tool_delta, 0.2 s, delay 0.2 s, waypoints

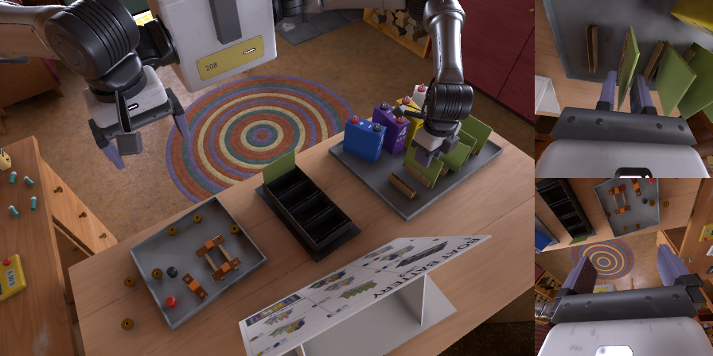R -215 373 371, 0 100 0, -88 0 -48, 94. L 330 703 579, 0 100 0, 82 0 57, 24. Base. Camera 799, -8 79 61, 100 10 0

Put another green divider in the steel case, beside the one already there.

R500500500 L500500500500500500476 B500500500
